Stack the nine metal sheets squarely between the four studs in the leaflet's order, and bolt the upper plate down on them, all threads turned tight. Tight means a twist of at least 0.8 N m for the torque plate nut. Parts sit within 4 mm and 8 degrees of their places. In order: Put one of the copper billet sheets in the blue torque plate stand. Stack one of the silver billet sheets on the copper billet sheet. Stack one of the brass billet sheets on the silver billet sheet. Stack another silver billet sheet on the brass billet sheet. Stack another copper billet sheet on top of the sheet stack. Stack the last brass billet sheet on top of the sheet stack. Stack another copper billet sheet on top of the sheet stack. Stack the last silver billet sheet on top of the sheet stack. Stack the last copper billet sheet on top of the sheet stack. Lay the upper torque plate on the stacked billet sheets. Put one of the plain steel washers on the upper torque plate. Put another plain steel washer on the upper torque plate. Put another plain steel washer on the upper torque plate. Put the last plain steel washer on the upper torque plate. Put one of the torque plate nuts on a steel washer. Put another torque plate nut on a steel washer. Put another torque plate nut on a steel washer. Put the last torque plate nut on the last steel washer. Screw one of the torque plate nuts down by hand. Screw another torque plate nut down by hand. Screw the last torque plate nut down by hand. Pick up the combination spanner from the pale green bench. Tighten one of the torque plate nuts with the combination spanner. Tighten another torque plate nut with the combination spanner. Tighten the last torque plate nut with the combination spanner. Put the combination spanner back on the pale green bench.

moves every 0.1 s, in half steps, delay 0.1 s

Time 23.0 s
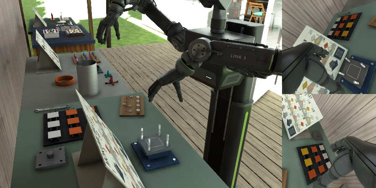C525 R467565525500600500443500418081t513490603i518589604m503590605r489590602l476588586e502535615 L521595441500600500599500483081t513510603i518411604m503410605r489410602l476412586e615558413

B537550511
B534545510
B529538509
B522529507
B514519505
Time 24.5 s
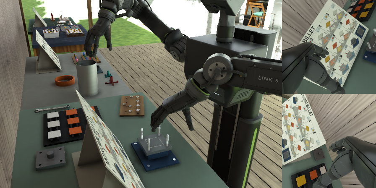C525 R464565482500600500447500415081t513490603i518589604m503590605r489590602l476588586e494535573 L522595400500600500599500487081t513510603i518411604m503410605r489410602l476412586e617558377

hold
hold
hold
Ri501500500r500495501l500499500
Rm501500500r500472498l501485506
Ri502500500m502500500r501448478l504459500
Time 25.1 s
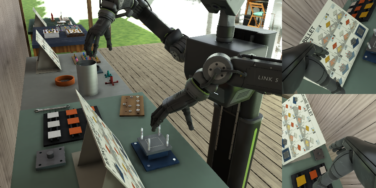C525 R464565482500600500447500415081t513490603i518589604m503590605r489586603l477586586e494535574 L522594401500600500599500487081t513510603i518411604m503410605r489410602l476412586e617558377

Rr502454460l506448479
Rr501475459l504464462
Rr501494477l501486466
Rr501499493l500500482
Rr500500496l501500494
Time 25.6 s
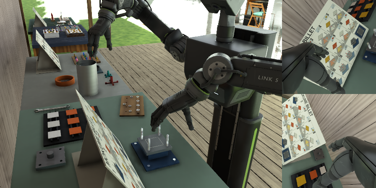C525 R464565482500600500447500415081t513489603i520589604m505590605r492534559l482532554e494535574 L522594401500600500599500487081t513510603i518411604m503410605r489410602l476412586e617558377

R498508501500502500500t500505501i500492501m500495500l501500498
R489526501500508500500t500510501i500487501m500489500e487516500
R478552501500514500500t500512501i500487500m500488500r500500499e475534498
R465580501500520500500t500511500i500496500m500489500e466546498
R455600498500526500500t500505500i500497500m500495500
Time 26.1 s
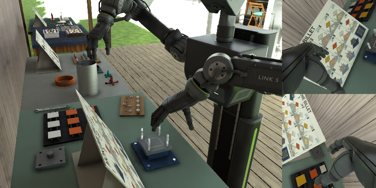C525 R461570482500600500443500418064t513500605i520575605m505578605r492534556l482533550e493537573 L522594401500600500599500487081t513510603i518411604m503410605r489410602l476412586e617558377

R451612498500530500500t500503500i500497500
R449616499500530500500t500512500i500492500m500494499r500500498l500500498e467544486
R449618499499530503500t500501500i500499500m500499500r500500499l500501500e467544482
R448618497499530503500i500502500e463554477
R448618497499532503500r500500501l500500501e464554475
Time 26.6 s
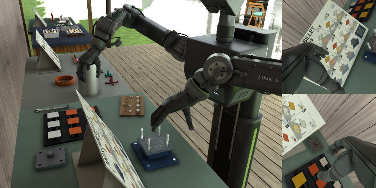C525 R451593481500600500427501432050t513509605i520571605m505572605r492534555l482533549e486546571 L522594401500600500599500487081t513510603i518411604m503410605r489410602l476412586e617557377

R448620497498532501500e465550468
R448620497498532501500e466554465
R447620500501532502500e467554462
R446618498501532502500e468552455
R449616499499530503500e472550453
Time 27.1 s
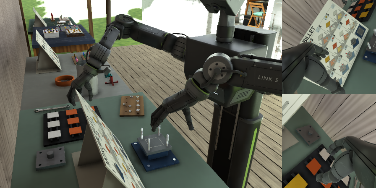C525 R439618480501600500413501450056t513505604i520573605m505574605r492534556l482533550e479557565 L522594401500600500599500487081t513510603i518411604m503410605r489410602l476412586e617558377

R451616498499528503500e475548450
R460604499499524503500e479546455
R471586500499518503500e483538459
R485560500
R494534501
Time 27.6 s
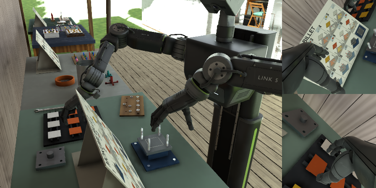C525 R431639480500600500406500466056t513505604i520574605m505574605r492534556l482533550e474566556 L522594401500600500599500487081t513510603i518411604m503410605r489410602l476412586e617558377

R498512501500502500500
R501502502
hold
hold
R503514501
R503528501
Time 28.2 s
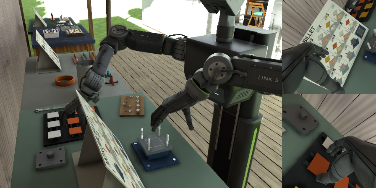C525 R430642480500600500406500467056t513505604i520574605m505574605r492534556l482533550e474568555 L522594401500600500599500487081t513510603i518411604m503410605r489410602l476412586e617558377

R503538503e496532495
R502534504e497532497
R502524504e497528499
R501512502
hold
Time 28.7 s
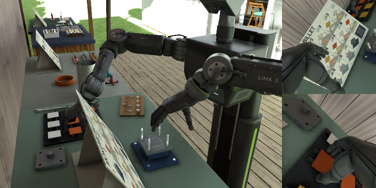C525 R430649480500600500406500467056t513505604i520573605m505574605r492534556l482533550e473573554 L522595401500600500599500487081t513510603i518411604m503410605r489410602l476412586e617558377

hold
hold
Rt500503500i500497500m500497500
Rt500505500i500495500m500495500
Rt500505500i500495500m500495500
Rt500505500i500496500m500495500
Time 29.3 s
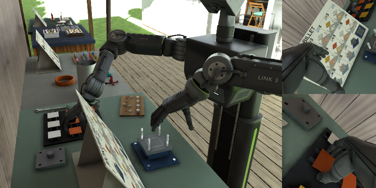C525 R430649480500600500406500467049t513508605i520570605m505570605r492534556l482533550e473574554 L522594401500600500599500487081t513510603i518411604m503410605r489410602l476412586e617558377

Ri500498500m500498500r500500499l500500499
Rt500504500r500500498l500500498
Rt500506500i500498500r500500497
Rl501500498
Rt500505500m500498500r500500498l501501498
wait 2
Rr500501499l500500499
hold
R501498502
hold
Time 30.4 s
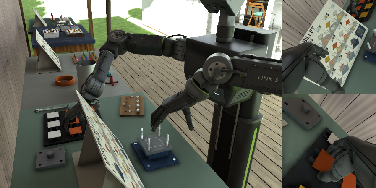C525 R430649480500600500406500467047t513509605i520569605m505569606r492534551l482534546e473574554 L522594401500600500599500487081t513510603i518411604m503410605r489410602l476412586e617558377

hold
R507476501
R520454500
R552436498
R586430496
R612432495e509466520
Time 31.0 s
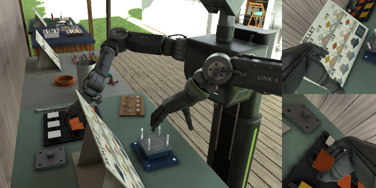C525 R434642480500600500406500467047t513510605i520569605m505569606r492534551l482534546e474571556 L522594401500600500599500487081t513510603i518411604m503410605r489410602l476412586e617558377

R625436493500500500500e508468512
R629440494e506468504
R631440493e505464496
R632442490e505444473
R630446482e509416448
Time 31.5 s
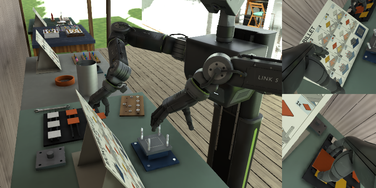C525 R460629478499600499406499467047t513509605i520569605m505569606r492534551l482534546e475565560 L522594401500600500599500487081t513510603i518411604m503410605r489410602l476412586e617558377

R619460457502498499500e512398406
R604476428e519396368
R594492407502498499500e529410342
R589504397e537430336
R601506408e553440342
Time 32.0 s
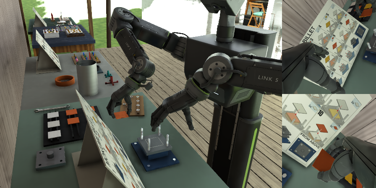C525 R482623466499600500406499466047t513509605i520569605m505569606r492534551l482534546e478547540 L522595400500600500599500488081t513510603i518411604m503410605r489410602l476412586e617558377

R612504422499498498500e565446354
R621502438e574452369
R620504449e571468386
R600510463500498500500t501505500m500497499
R574516475
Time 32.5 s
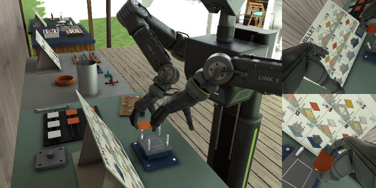C525 R505625450499600500406499466047t513510605i520569605m505569606r492534551l482534546e491535510 L522594400500600500599500487081t513510603i518411604m503410605r489410602l476412586e617558377

R542514487
hold
hold
hold
hold
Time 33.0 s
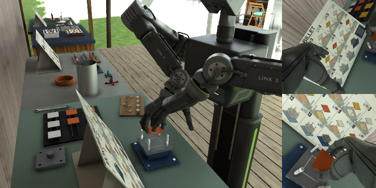C525 R512627448499600500406499465047t513509605i520569605m505569605r492534551l482534546e496536501 L522595400500600500599500487081t513510603i518411604m503410605r489410602l476412586e617557377

R499516503499498498500
R500534504499496498500
R500548504
R500552504
R502548504e497530475
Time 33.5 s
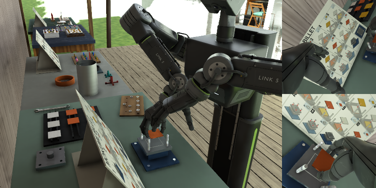C525 R512632448500600500407500464047t513509605i520569605m505569605r492534551l482534546e495539500 L522594400500600500599500487081t513510603i518411604m503410605r489410602l476412586e617558377

R502542504e499526478
R502528504e500518485
Rt500503500m500499500e499510494
Rt500501500i500499500
Rt500499500i500501500m500501500
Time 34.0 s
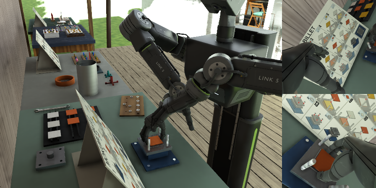C525 R512639448500600500407500463047t513509605i520569605m505569605r492534551l482534546e495544496 L522595400500600500599500487081t513510603i518411604m503410605r489410602l476412586e617558377

Rt500499500i500502500
Rt500498500i500503500m500502500
Rt500497500i500503500m500504500
Ri500503500r500500502l500500501
Rl500500502
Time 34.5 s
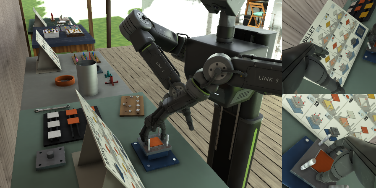C525 R512639448500600500407500463053t513506605i520572605m505572605r492534551l482534546e495544496 L522594400500600500599500487081t513510603i518411604m503410605r489410602l476412586e617558377

Rr500500503l500500502
hold
Rr500500502l500500501
Rt499500500l500500501
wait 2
R501474502
R497446503
R476420509
